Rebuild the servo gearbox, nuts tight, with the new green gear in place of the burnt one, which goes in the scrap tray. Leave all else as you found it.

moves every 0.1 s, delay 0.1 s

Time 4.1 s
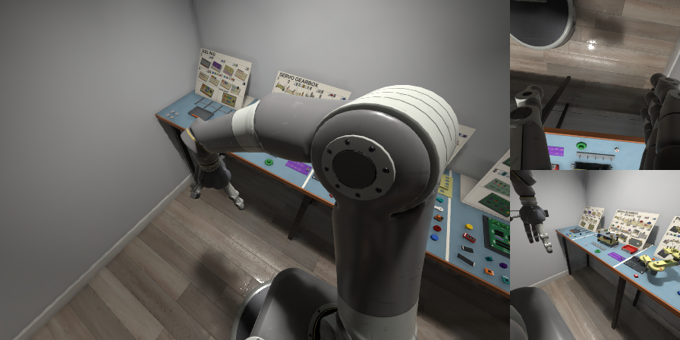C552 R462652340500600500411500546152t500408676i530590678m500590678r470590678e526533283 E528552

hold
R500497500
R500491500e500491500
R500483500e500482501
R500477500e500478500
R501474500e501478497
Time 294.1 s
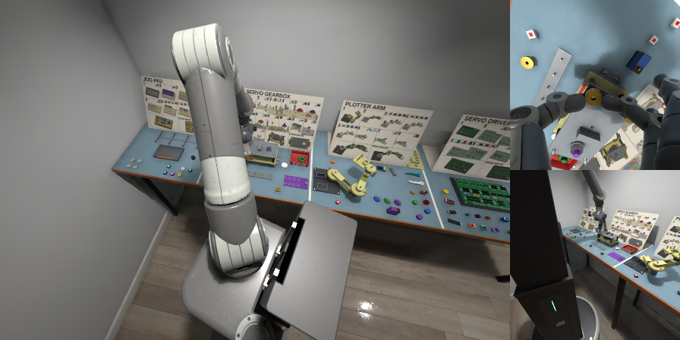C556 R480690412499600505470495595021t500475658i530594676m500519661r470597676e471546345 E436556

Ri500517490r500522486
Ri500516489r500514489
Ri500512491r500509492
Rr500505495
Ri500504496r500504497
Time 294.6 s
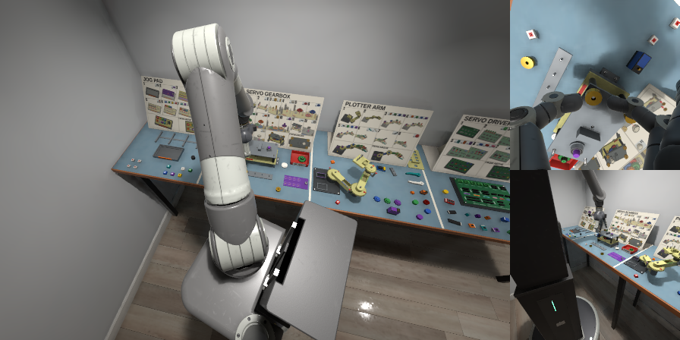C556 R480690412499600505470495595033t500471658i530620661m500527661r470620660e471546345 E436556

R500496500
R500490500
R501486490500497500500
R503487474500493500500i500501500
R504490460500490500500
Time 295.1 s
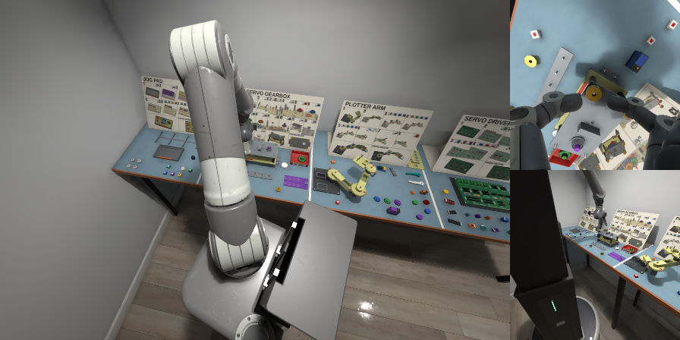C556 R480686411498600505468495595033t500471658i530624657m500527661r470625657e472543342 E436556

R505495452500487500500
R505507452500486500500
R505522457499486500500
R504533465499486500500
R503537473499487500500
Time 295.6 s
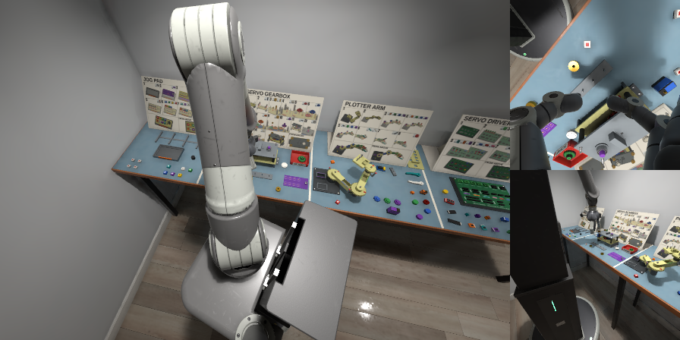C556 R483688387497600505446494584033t500471658i530625657m500527661r470625657e478535333 E436556

R502532481499490500500
R501522490500495500500
R500512496500498500500
R500505499
hold
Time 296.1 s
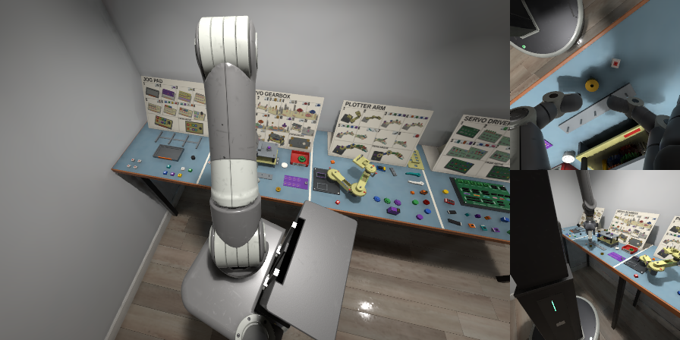C556 R484703378497600504434495575033t500471658i530625657m500527661r470624657e483541341 E436556

hold
hold
R500506499
R500512499
R500517500
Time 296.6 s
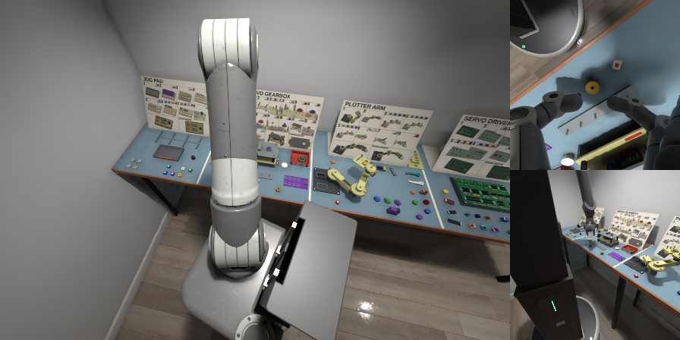C556 R484705378497600504433495574033t500471658i530625657m500527661r470624657e484542343 E436556

R501519500
R500516499
R499512499t500504500m500495499
R500507500t500505500
Rm500495500
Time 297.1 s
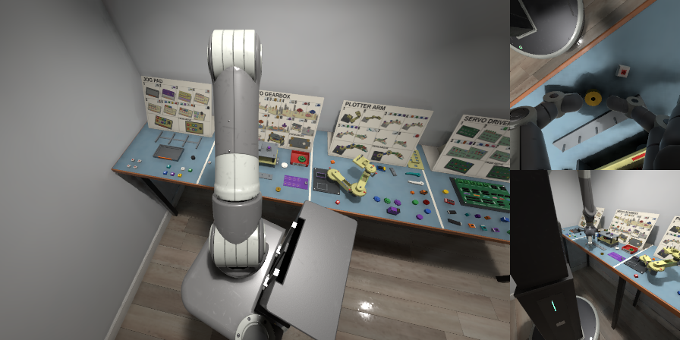C556 R484714377497600504434495575030t500472658i530625657m500525660r470624657e485548350 E436556

Rt500504500m500495500
Rm500495500
Rt500503500m500495500
Rt500503500m500495500
Rt500498500m500495500
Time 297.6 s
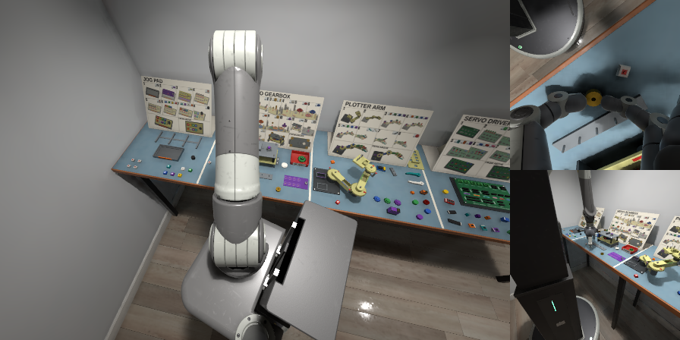C556 R484714378497600504434495575018t500477658i530625657m500518660r470624657e486549350 E436556

Rt500500499m500499499
Rt500502498i500498502m500496497r500498502
R500499499t500504498i500494505r500495505
R500493500i500492507m500495498r500492506
R500488500t500505498i500492507m500494497r500491507
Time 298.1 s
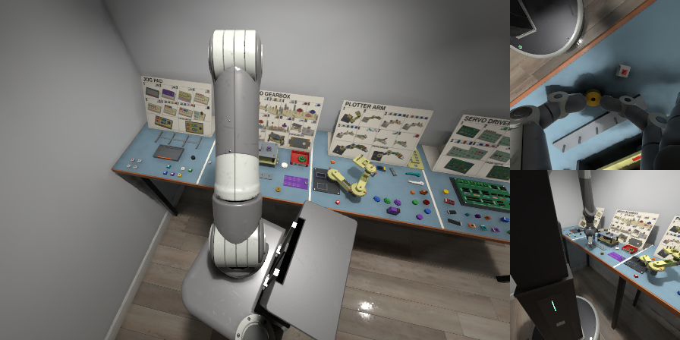C556 R484713377497600504434495575017t500476658i530621660m500517660r470621660e486549350 E436556

R500485500i500492506r500492506
R500486500i500492506m500493497r500492505
R500492500i500493505r500492505
Ri500493505r500492505
R500500500i500496503r500492505
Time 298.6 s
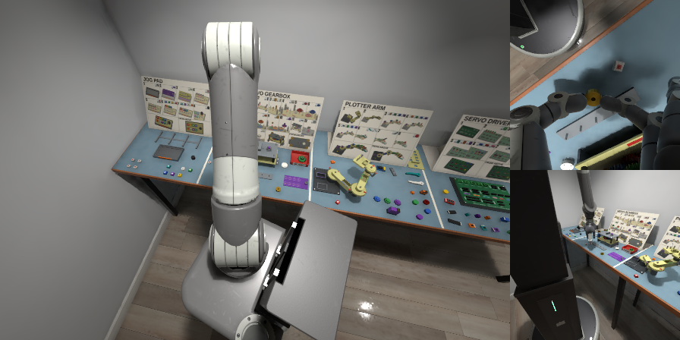C556 R484707378497600504434495575017t500477658i530610669m500517660r470608669e485544345 E436556

Ri500498501r500492505
R500498500i500500499r500492504
R500491500
R500482500
R501467500r500497501
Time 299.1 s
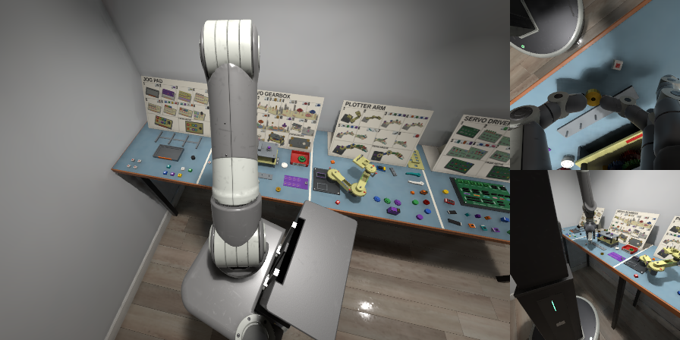C556 R484704377497600504434495575017t500477658i530602674m500517660r470597675e484543343 E436556

R503455503500499500500
R511452513500498500500
R520457524500498500500
R530472535
R536487542499499500500
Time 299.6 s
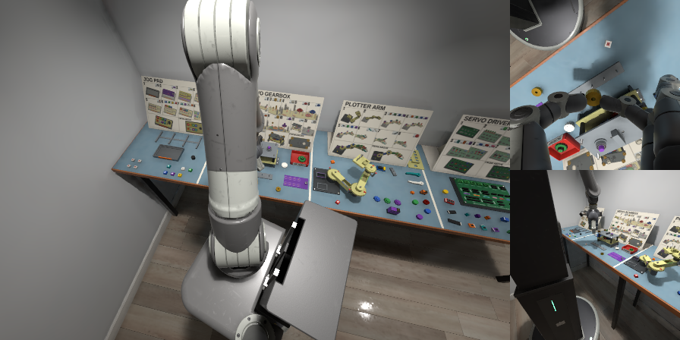C556 R490682385496600505432494573017t500477658i530602674m500517660r470595676e484531327 E436556

R538497545499498500500
R539500545
R538502544500499500500
R538505543
R535508541501499500500
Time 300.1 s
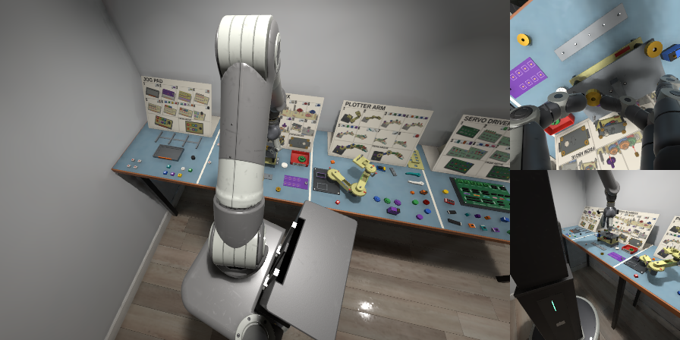C556 R511681410496600503430495571017t500477658i530602674m500517660r470595676e492540340 E436556

R530510536
R520511523501499499500
R509511510
R502506503
hold
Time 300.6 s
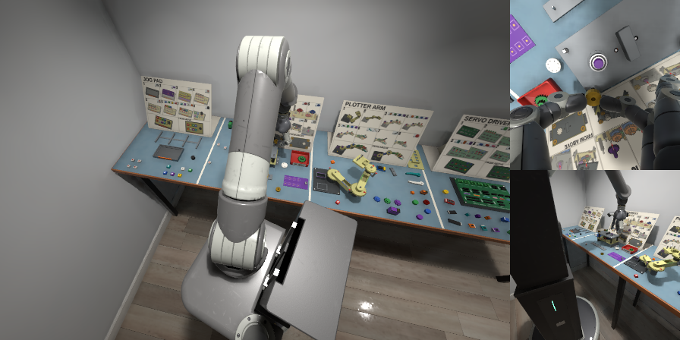C556 R522686423496600503429495570017t500477658i530602674m500517660r470595676e500552351 E436556

hold
hold
hold
R500502500
R500504500
R500505499
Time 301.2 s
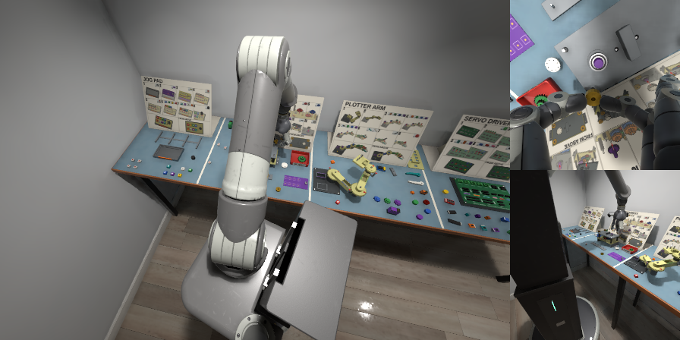C556 R522687423496600504429495570017t500477658i530602674m500517660r470595676e500552351 E436556

R500505499
R500504500
R500504500
R500505500
R500504500
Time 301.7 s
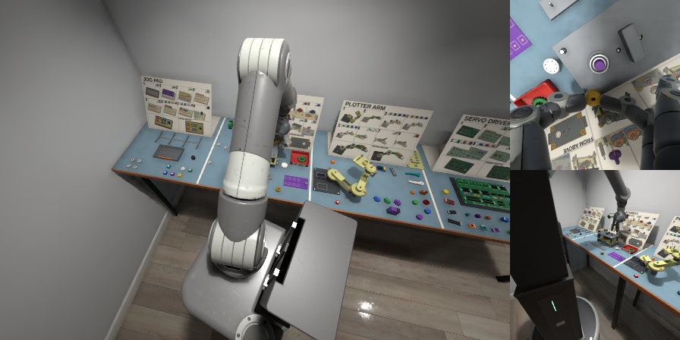C556 R522689423496600504429495570017t500477658i530602674m500517660r470595676e500553352 E436556

R499502500
R500500500
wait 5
Rt500503499i500504498m500495497
Rt500501500i500501499m500499500
Rt500499500i500501500m500501500
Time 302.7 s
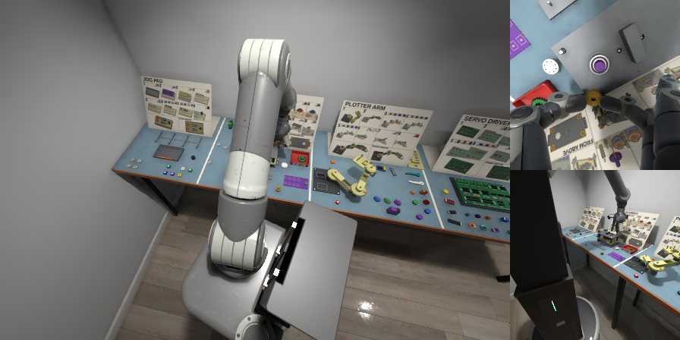C556 R522690423496600504429495570017t500477658i530602674m500517660r470595676e500554353 E436556

Rt500497500i500499501m500503500
Rt500496500i500496503m500504500
Rt500492500i500505497m500510500r500509496
Rt500496500i500514490m500508500r500517491
Ri500512492r500517490
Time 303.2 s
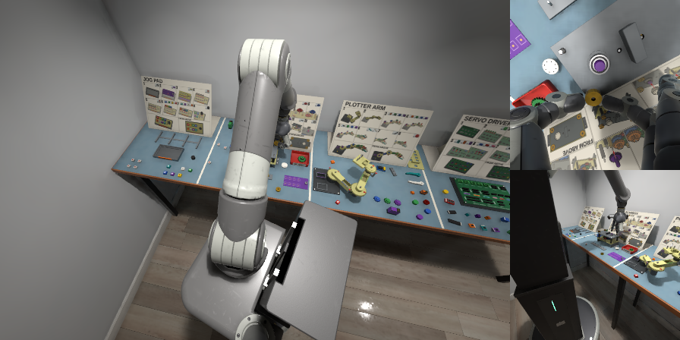C556 R522690423496600504429495570025t500473658i530601674m500521660r470596676e500554353 E436556

Ri500514489r500516489
Rr500514489
R499498499i500509493r500511492
R499491499r500507494
R500486493500498500500
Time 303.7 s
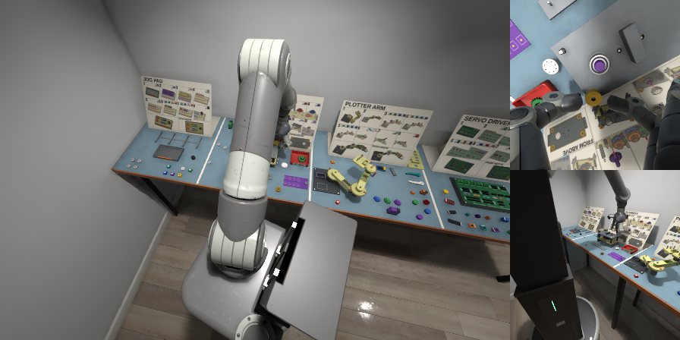C556 R522690423496600504429495570033t500471658i530616665m500527661r470621660e500553353 E436556

R501489475500493500500i500505496r500500499
R502495457500488500500i500505495r500505496
R502498447500485500500r500505496
R502500444500484500500i500504496
R501503444500484500500i500503497
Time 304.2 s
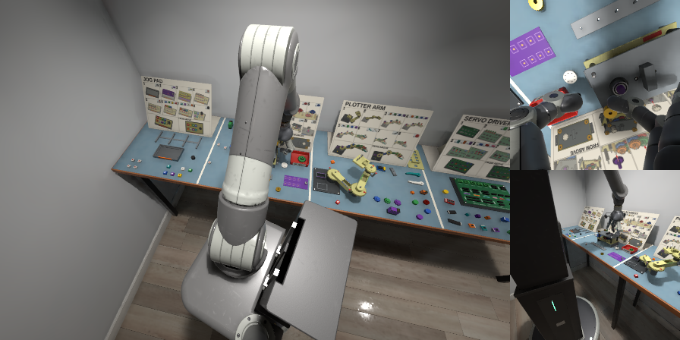C556 R523686407496600504418495557033t500471658i530621661m500527661r470622659e502543342 E436556

R501507445499484500500i500503497
R502515448499484500500
R502523452499484500500i500503497
R501530457499485500500i500503497
R501530465499488500500i500506495
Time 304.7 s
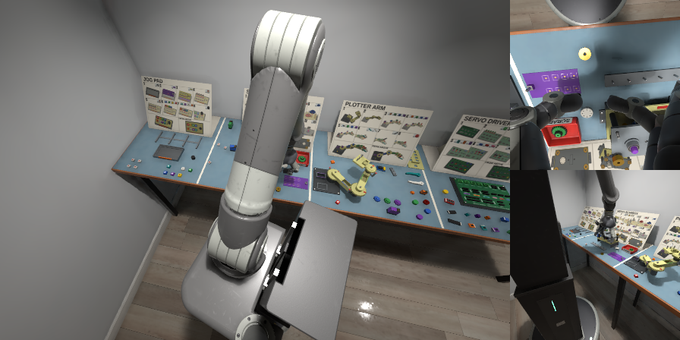C556 R524692377495600502404495529033t500471658i530619662m500527661r470624657e509537331 E436556

R500524479500492500500i500507494
R500515490
R500507496500499500500
hold
hold
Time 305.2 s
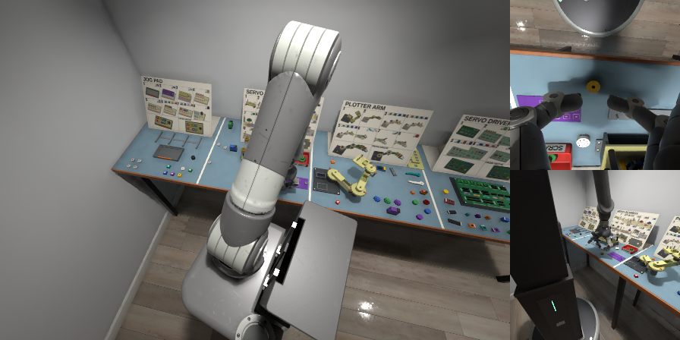C556 R524703366495600502401495516033t500471658i530624657m500527661r470624657e516541334 E436556

R500505501
R499512501499499500500
R499517500
R499519500
R500516500
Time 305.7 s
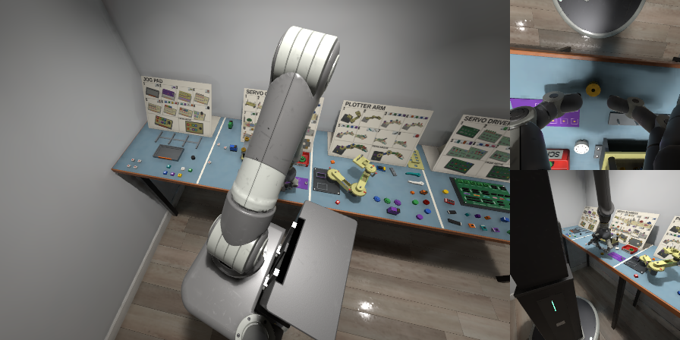C556 R524708366495600500401495515033t500471658i530625657m500527661r470624657e517545337 E436556

R500512500t500504500m500495500
R500507500t500505500
Rm500494500
Rt500504500m500494500
Rm500494500
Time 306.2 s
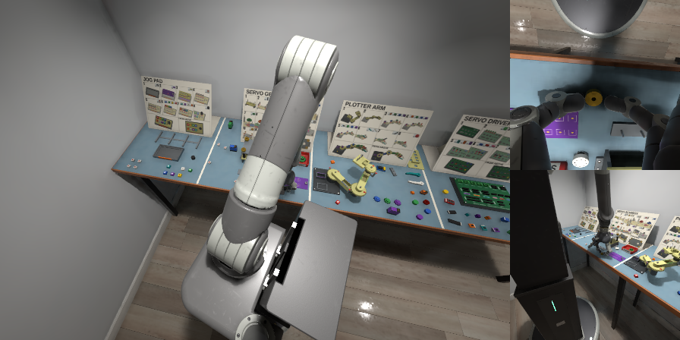C556 R524714367495600501401495515025t500475658i530625657m500523660r470624657e520549342 E436556

Rt500503500m500494500
Rt500503500m500494500
Rt500499499m500499499
Rt500501498i500499501m500496497r500499501
Rt500502498i500495504m500495496r500495504
R500499500i500493506r500493506
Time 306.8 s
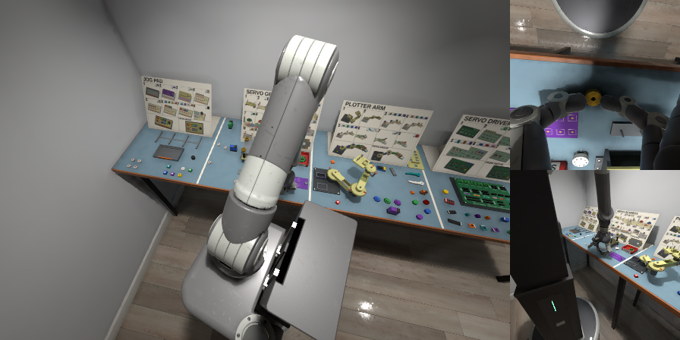C556 R524714367495600501401495515017t500476658i530625657m500517660r470624657e520549341 E436556

R500494500t500504499i500492507m500494498r500492506
R500488499i500492506m500493497r500492506
R500485499t500505498i500492506r500492506
R500486500i500492506m500493497r500492505
R500491500i500492505r500492505
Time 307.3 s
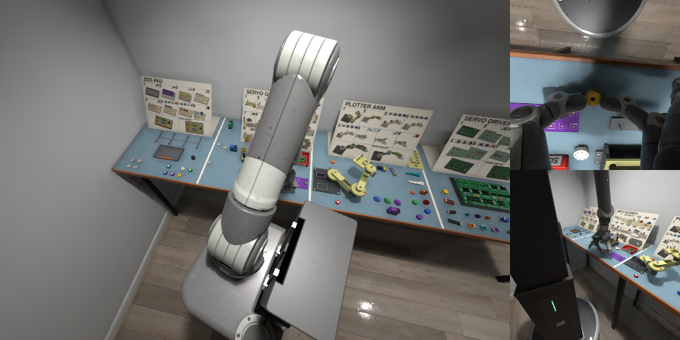C556 R524709366495600501401495515017t500476658i530613666m500516660r470613666e518546338 E436556

Rr500492505
Ri500497502r500492505
Ri500495502r500492505
R500499501500501500500
R499493503500508500500
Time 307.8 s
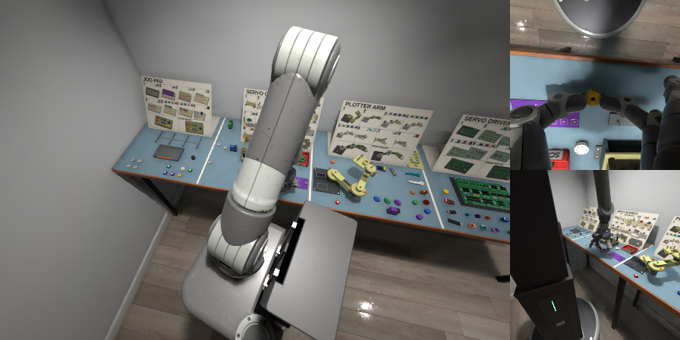C556 R524707366495600501401495515017t500476658i530605672m500516660r470601674e517544337 E436556

R499485506500517500500i500495502r500499500
R499473511500531500500i500494503
R499463516500543500500
R498458518500548500500r500498501
R497459520500550500500
